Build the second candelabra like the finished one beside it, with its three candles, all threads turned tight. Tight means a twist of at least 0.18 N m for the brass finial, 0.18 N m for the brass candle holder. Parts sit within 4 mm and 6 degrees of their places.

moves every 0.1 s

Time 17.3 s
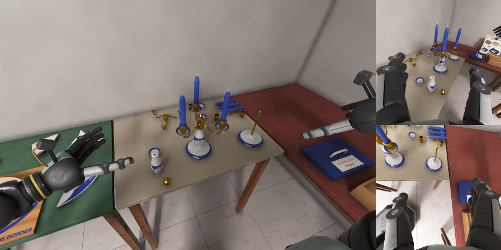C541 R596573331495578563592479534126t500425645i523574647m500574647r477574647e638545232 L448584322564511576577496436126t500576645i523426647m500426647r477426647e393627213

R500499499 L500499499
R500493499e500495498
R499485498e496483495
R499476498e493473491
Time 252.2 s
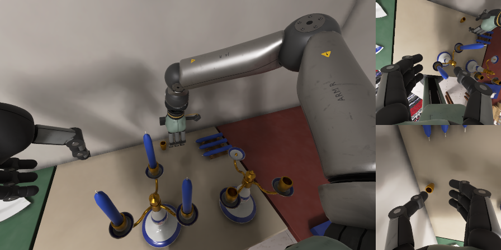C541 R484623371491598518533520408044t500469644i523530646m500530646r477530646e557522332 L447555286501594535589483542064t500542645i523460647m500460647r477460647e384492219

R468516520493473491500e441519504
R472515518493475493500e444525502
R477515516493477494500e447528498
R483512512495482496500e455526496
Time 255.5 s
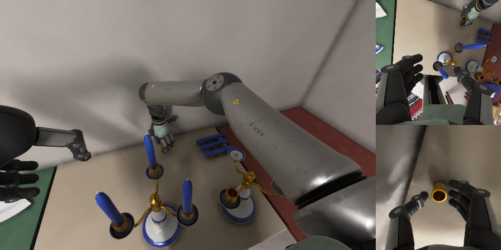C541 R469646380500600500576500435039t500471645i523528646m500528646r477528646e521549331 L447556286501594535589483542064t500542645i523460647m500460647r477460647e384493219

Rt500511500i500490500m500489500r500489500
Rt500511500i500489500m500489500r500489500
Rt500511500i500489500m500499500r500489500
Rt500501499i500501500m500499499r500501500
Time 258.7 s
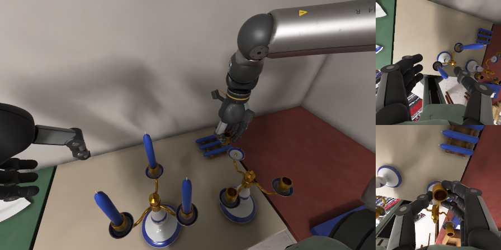C541 R535593340499600501578500563024t500482644i523515645m500523648r477511645e599507309 L447555287501594535589483542064t500542645i523460647m500460647r477460647e384492219

R539486476499477499500
R533495480499479499500
R523504486500482499500
R512509491500488499500t500511496i500495498m500483494
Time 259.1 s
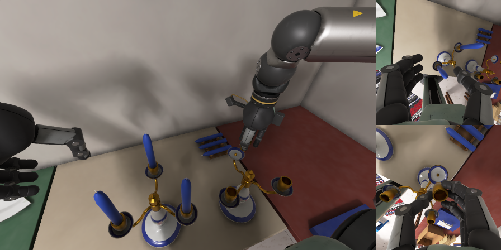C541 R547593333500600500556500583024t500482644i523515645m500523648r477511645e612512300 L447555287501594535589483542064t500542645i523460647m500460647r477460647e383493219

R505510495500493499500
R501508498500496500500
R500505499500498500500
hold
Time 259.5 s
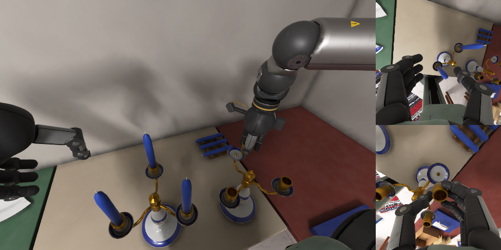C541 R548596332500600500551500586024t500482644i523515645m500523647r477511645e614515300 L447555287501594535589483542064t500542645i523460647m500460647r477460647e383492219

hold
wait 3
R499499498
hold
hold
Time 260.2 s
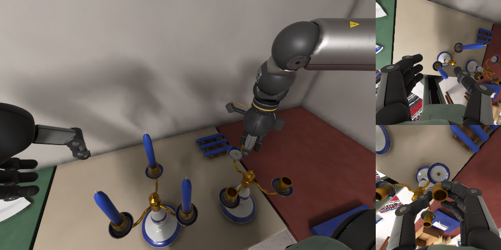C541 R548596332500600500551500586024t500482644i523515645m500523647r477511645e613514300 L447555287501594535589483542064t500542645i523460647m500460647r477460647e383492219

R499499499
hold
R499499499
R494503502502499499500
R489507504503499498500
R488507504503500497500
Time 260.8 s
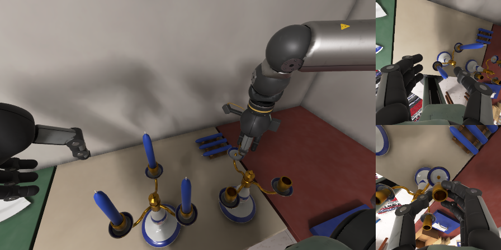C541 R545598333501600502551498586024t500482644i523515645m500523647r477511645e610513303 L447555287501594535589483542064t500542645i523460647m500460647r477460647e383492219

R490505503t500510497
R494503502502500499500
R497501501
Re496496500
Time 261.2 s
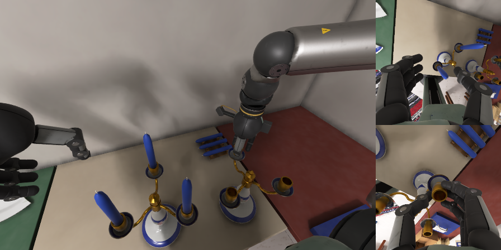C541 R543600335504600504551494586024t500481645i523514645m500522647r477511645e606511305 L447555287501594535589483542064t500542645i523460647m500460647r477460647e384492219

R499499499t500512496i500496499r500499500
hold
hold
R500499499
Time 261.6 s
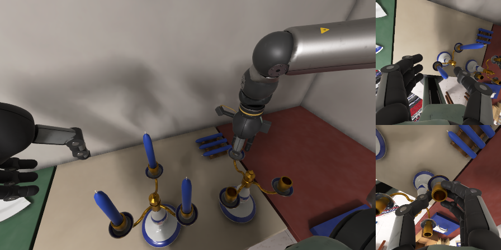C541 R542600335504600505551494586024t500481645i523514645m500522647r477510644e606510305 L447555287501594535589483542064t500542645i523460647m500460647r477460647e384492219

hold
hold
R501499499
hold
R501501499
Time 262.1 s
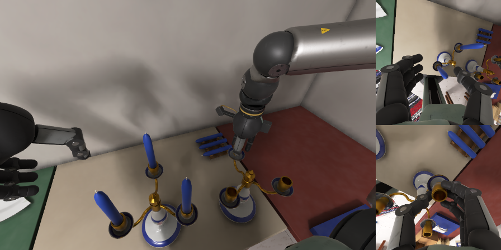C541 R543600335504600505551494586024t500481645i523514645m500522647r477510644e606510305 L447555287501594535589483542064t500542645i523460647m500460647r477460647e384492219

R500503498
R500504498
R500503499
R500503499
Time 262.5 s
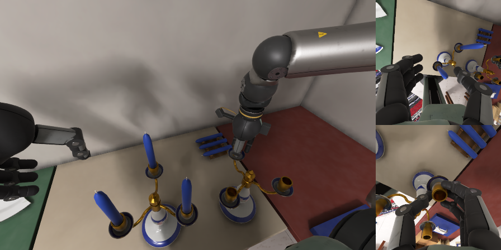C541 R543602335504600505551494586024t500481645i523514645m500522647r477510644e606511305 L447555287501594535589483542064t500542645i523460647m500460647r477460647e384492219

R500504498
R500498498
hold
hold
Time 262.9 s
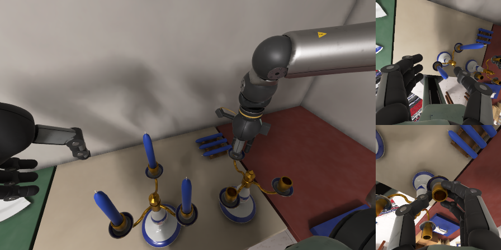C541 R543602335504600504551494586024t500481645i523515645m500523647r477510644e606511305 L447555287501594535589483542064t500542645i523460647m500460647r477460647e384492219

hold
hold
hold
R499499498500524500500
R498500498500548500500
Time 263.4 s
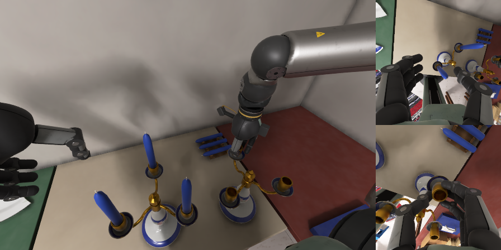C541 R542602335504600504570494572024t500481645i523515645m500523647r477510644e606511306 L447555287501594535589483542064t500542645i523460647m500460647r477460647e384492219

R497500498500555499500e491497506
R497500499500557499500
R497500500500557500500
R498500500500558500500e497503505
